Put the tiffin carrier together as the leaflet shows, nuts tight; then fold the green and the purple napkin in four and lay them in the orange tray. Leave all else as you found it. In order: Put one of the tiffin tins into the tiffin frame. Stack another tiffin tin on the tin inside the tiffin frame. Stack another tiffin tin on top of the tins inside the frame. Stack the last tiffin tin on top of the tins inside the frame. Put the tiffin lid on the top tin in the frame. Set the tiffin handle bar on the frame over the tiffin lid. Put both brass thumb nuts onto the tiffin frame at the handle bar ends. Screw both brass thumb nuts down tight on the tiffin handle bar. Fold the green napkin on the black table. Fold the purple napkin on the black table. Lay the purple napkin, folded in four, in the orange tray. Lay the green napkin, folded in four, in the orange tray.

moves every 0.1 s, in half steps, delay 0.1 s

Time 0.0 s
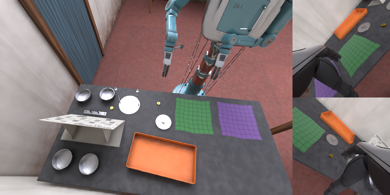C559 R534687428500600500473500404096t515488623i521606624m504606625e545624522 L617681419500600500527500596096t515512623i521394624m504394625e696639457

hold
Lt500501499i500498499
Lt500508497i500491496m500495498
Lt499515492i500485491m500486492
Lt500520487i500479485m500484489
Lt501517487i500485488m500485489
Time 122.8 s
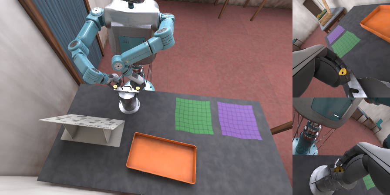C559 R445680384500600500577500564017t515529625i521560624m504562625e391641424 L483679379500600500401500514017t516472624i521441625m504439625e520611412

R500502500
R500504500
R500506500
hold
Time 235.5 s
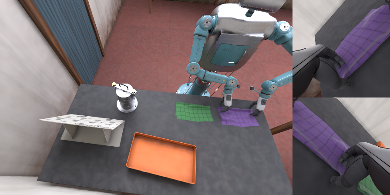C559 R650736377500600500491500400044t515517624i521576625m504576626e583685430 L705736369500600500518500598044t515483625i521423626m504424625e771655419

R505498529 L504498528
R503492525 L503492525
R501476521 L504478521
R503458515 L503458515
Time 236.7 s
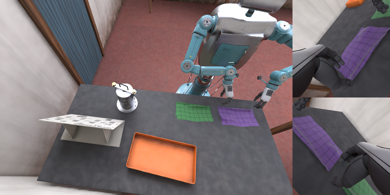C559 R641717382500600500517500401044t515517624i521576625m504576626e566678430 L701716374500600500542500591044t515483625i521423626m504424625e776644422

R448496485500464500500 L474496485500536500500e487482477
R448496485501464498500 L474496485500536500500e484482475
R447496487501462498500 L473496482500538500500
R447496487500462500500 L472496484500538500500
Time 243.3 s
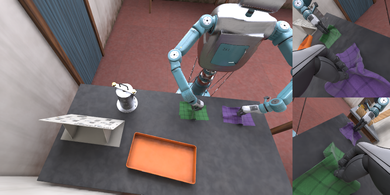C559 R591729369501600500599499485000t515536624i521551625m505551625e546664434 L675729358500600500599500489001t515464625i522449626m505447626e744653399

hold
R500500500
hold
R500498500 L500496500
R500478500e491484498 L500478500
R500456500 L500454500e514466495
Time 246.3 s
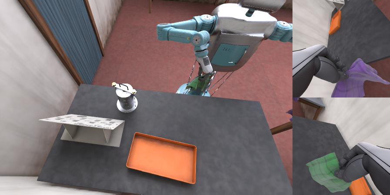C559 R577651383500600500535500406000t515536624i521551625m505551625e524629457 L756683347507598482593500536001t514464625i522449626m505447626e783631431

R493470510500520500500
R494480508500514500500
R495490504
hold
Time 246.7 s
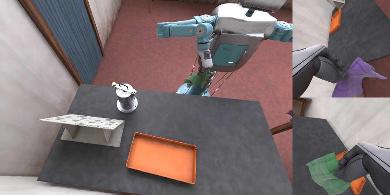C559 R575645385500600500522500402000t515536624i521551625m505551625e524627457 L756683346507598481593500536001t514464625i522449626m505447626e783631431

hold
hold
hold
hold
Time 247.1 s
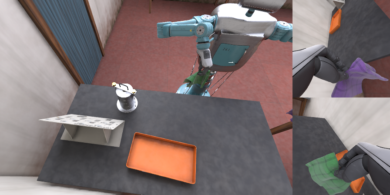C559 R575645385500600500522500402000t515536624i521551625m505551625e524627457 L756683346507598481593500536001t514464625i522449626m505447626e783631431

hold
B503497497
B508493491
B516487482
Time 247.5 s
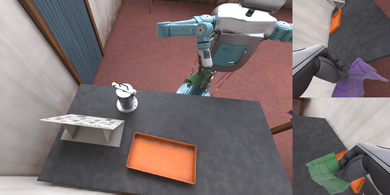C559 R574645385500600500521500402000t515536624i521551625m505551625e522627457 L755683345507598481593500536001t514464625i522449626m505447626e781631429

B523480474
B530473466
B535468459
B540464454
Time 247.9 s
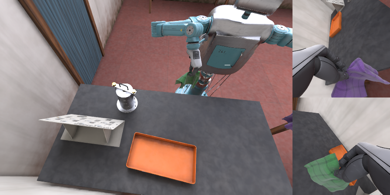C559 R558645383500600500514500401000t515536624i521551625m505551625e512627459 L735683331505598481596500529001t514464625i522449626m505447626e768631413

B544461450
B546458446
B548456443
R499500502 B549455442
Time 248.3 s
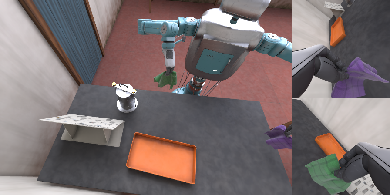C559 R517645384500600500496500400000t515536624i521551625m505551625e483627468 L682683301502598480599500511001t514464625i522449626m505447626e724631372

B548455443
B547456445
B545459447
B541463451
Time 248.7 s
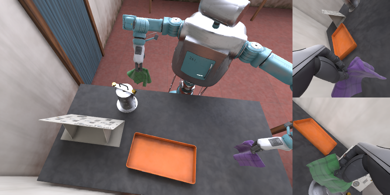C559 R478645392500600500479500402000t515536624i521551625m505551625e460627481 L626683282499598480600500494001t514464625i522449626m505447626e681631345

B537467457
B532471463
B526477470
B519483478
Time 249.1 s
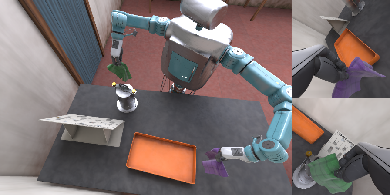C559 R451645403500600500466500406000t514536624i521551625m505551625e445627492 L583683274496598480598500481001t514464625i522449626m505447626e648631331

B512490486
B505496494
hold
hold
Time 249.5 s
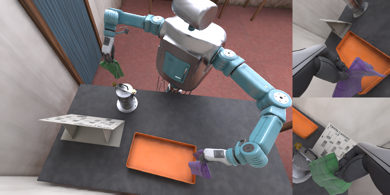C559 R443645407500600500463500407000t514536624i521551625m505551625e442627495 L571683273496598481597500477001t515464625i522449626m505447626e641631328

hold
hold
hold
hold
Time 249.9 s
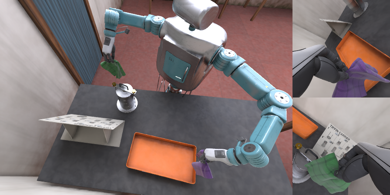C559 R444645407500600500463500407000t514536624i521551625m505551625e442627495 L571683273495598480597500478001t515464625i522449626m505447626e642631328

hold
hold
hold
hold
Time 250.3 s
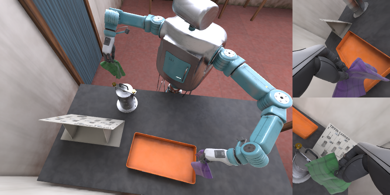C559 R444645407500600500463500407000t514536624i521551625m505551625e442627495 L571683273495598480597500478001t515464625i522449626m505447626e641631328

hold
hold
hold
hold
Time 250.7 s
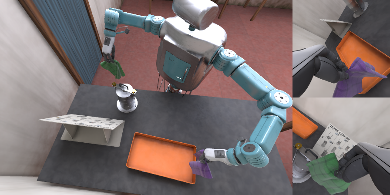C559 R444645407500600500463500407000t514536624i521551625m505551625e442627495 L571683273495598480597500478001t515464625i522449626m505447626e641631328

hold
hold
hold
hold
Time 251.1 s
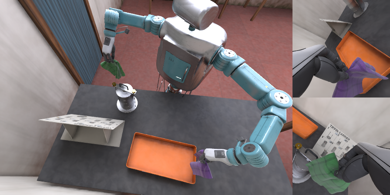C559 R444645407500600500463500407000t514536624i521551625m505551625e442627495 L571683273495598480597500478001t515464625i522449626m505447626e641631328

hold
hold
hold
hold
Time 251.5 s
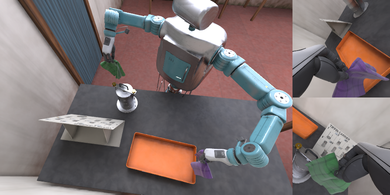C559 R444645407500600500463500407000t514536624i521551625m505551625e442627495 L571683273495598480597500478001t515464625i522449626m505447626e641631328

hold
L505520506
L507540513500498500500
L506550515
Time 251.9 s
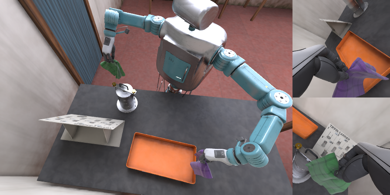C559 R444645407500600500463500407000t514536624i521551625m505551625e442627495 L572684274495598480597500478001t515464625i522449626m505447626e642632328

L500552513
L493552510
L487550507
L482548507
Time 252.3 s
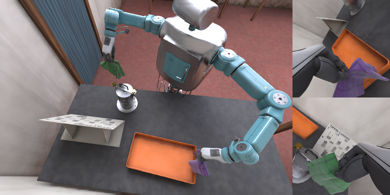C559 R444645407500600500463500407000t514536624i521551625m505551625e442627495 L571696276496598480598500478001t515464625i522449626m505447626e642635329

L481548505
L478548506
L472546506
L467540507
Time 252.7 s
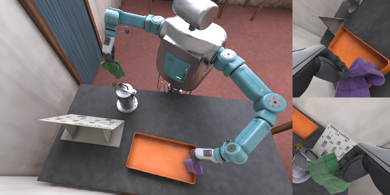C559 R444645407500600500463500407000t514536624i521551625m505551625e442627495 L568706277496598481598500478001t515464625i522449626m505447626e639637327

L463538509
L460538509e467510487
L460536509
L458534508
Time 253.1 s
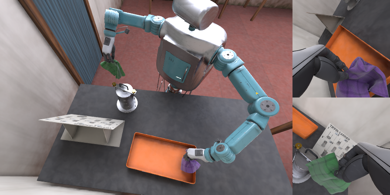C559 R444645407500600500463500407000t514536624i521551625m505551625e442627495 L560714279496598481598500478001t515464625i522449626m505447626e633640325

L459536511
L459536511
L459536511
L460536509
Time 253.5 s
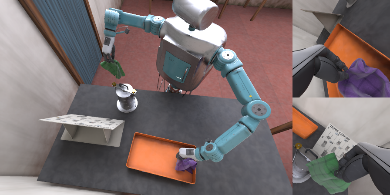C559 R444645407500600500463500407000t514536624i521551625m505551625e442627495 L550723281496598481598500478001t515464625i522449626m505447626e624645322

L459536511
L457534510
L460532509
L463526509
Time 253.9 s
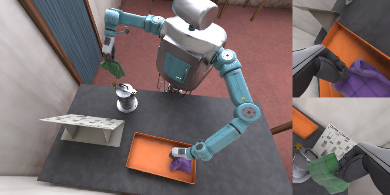C559 R444645407500600500463500407000t514536624i521551625m505551625e442627495 L541731283496598481598500478001t515464625i522449626m505447626e615650322

L470516507
L482508504
hold
hold
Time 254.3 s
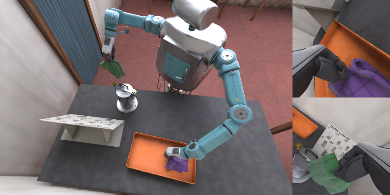C559 R444645407500600500463500407000t514536624i521551625m505551625e442627495 L535734284496598480598500478001t515464625i522449626m505447626e611652322

L502500501
hold
R496498502 L500500500i498509497
R483490512500492500500 L497500500t501491497i499503499m500500498
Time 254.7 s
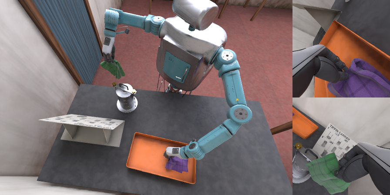C559 R444645407500600500463500407000t514536624i521551625m505551625e442627495 L536734284496598480598500478001t515464625i522449626m505447626e611652322

R464480523500484503500 L494500501t501504499i499489501m499490499
R446470537500478503500 L493500502t501512499i499482500m500486499
R435462546499472504500 L490500503t501514499i500479499m500485500
R433462544501472506500 L485498503t500510500i500487498
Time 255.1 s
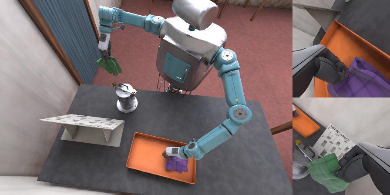C559 R437641411499600500472500404000t514536624i521551625m505551625e443627498 L535734284496598480598500478012t515467624i521442628m504439625e611652322

R438466541501474506500 L479494504i500494499e481490498
R453474532500480503500 L475490506i500499500m500499500
R467482523500486503500 L475484506
R484490511 L481468505
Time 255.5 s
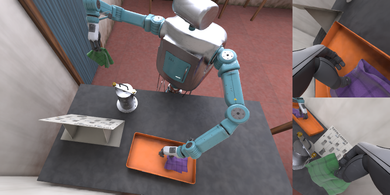C559 R424634419496600499491499400000t515536624i521551625m505551625e444626500 L530732285495598480598500478033t515477624i521429625m504429625e607651321

R496496502502498501500 L488448503
L497432508501496498500
R500500500 L505422514503492500500
L512412524504484501500e540432493
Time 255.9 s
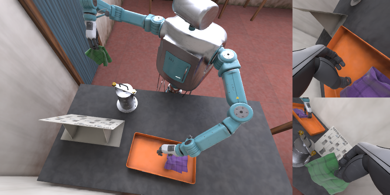C559 R421633421495600500494499400000t515536624i521551625m505551625e444625499 L528720287496598481598500480033t515477624i521429625m504429625e610641320

L519408535507476500500e551424499
L524406541510470500500e556430506
L527406544512470501500e557440511
L527406544512470501500
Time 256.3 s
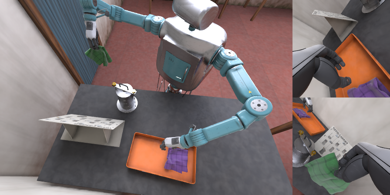C559 R421633421495600500494499400000t515536624i521551625m505551625e444625499 L532701295499599485600501498033t515477624i521429625m504429625e622626321

L524406544510468500500
L524408544510468500500
L525406542510470500500
L527406544512470501500
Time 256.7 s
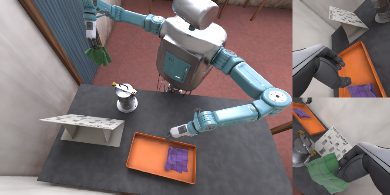C559 R421633421495600500494499400000t515536624i521551625m505551625e444625499 L537683303500600490598502518033t515477624i521429625m504429625e630621324

L525410542510470500500
L522418537510474500500e522474514
L518430532507478500500
L514448524506482499500
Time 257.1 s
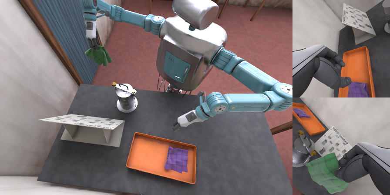C559 R421633421495600500494499400000t515536624i521551625m505551625e444625499 L543662313500600498592501540033t515477624i521429625m504429625e638615328

L509464517506488499500
L505482509
hold
L500500500500500500500
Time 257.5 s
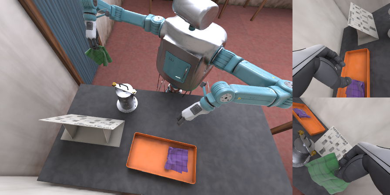C559 R421633421495600500494499400000t515536624i521551625m505551625e444625499 L544655316500600501588500547033t515477624i521429625m504429625e639614329

hold
hold
hold
B499499504
B499497512
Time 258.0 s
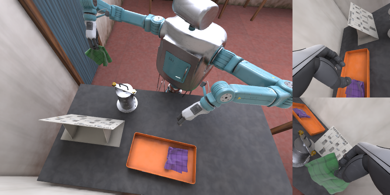C559 R421633421495600500494499400000t515536624i521551625m505551625e443625499 L544655316500600500588500547033t515477624i521429625m504429625e639614329

B500494520
B500491528
L498500499 B500489536
B500487543
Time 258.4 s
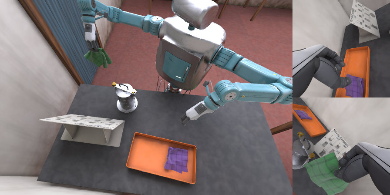C559 R421633412495600499501500400000t515536624i521551625m505551625e437625490 L551655317500600501585500553033t515477624i521429625m504429625e646614338

B500485550
B500484556
B500482562
B500480567
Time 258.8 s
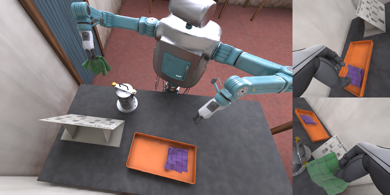C559 R423633393495600499517500401000t515536624i521551625m505551625e425625472 L567655320500600500575500566033t515477624i521429625m504429625e658614357

B500479571
B501478574
B501477577
B501476579
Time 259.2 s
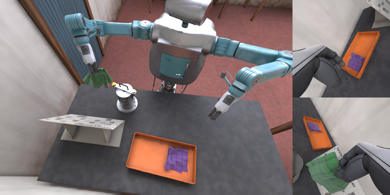C559 R431633368496600498539500408000t515536624i521551625m505551625e415625444 L588655329500600500558500581033t515477624i521429625m504429625e668614386

B500476580
B500476580
B501477579
B501477578
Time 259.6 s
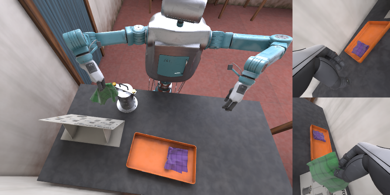C559 R446633343497600497560500420000t515536624i521551625m505551625e412625412 L607655344500600500536500593033t515477624i521429625m504429625e671614418

B501478576
B500479573
B500480568
B500481564
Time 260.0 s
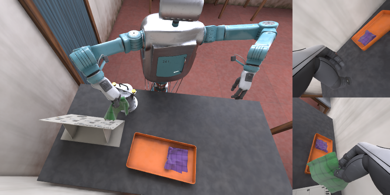C559 R465633323497600496577500437000t515536624i521551625m505551625e416625384 L622655361500600500514500599033t515477624i521429625m504429625e667614448

B500482559
B500484552
B500486545
B500489539
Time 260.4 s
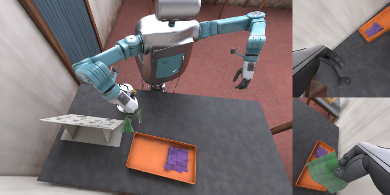C559 R481633312498600496586500449000t515536624i521551625m505551625e421625367 L629655375500600500498500600033t515477624i521429625m504429625e661614465

B500491532
B500493523
B500495515
B500498507
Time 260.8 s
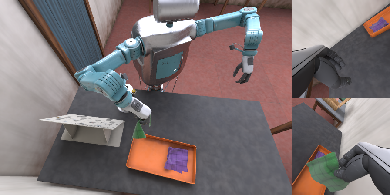C559 R492633306498600495591500459000t515536624i521551625m505551625e427625354 L633655385500600500487500599033t515477624i521429625m504429625e655614478

hold
hold
hold
hold
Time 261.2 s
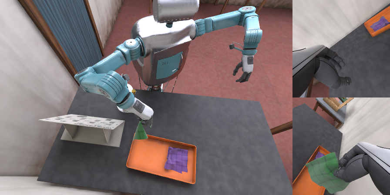C559 R493633306498600495591500460000t515536624i521551625m505551625e427625354 L634655385500600500487500599033t515477624i521429625m504429625e655614478

hold
hold
hold
hold
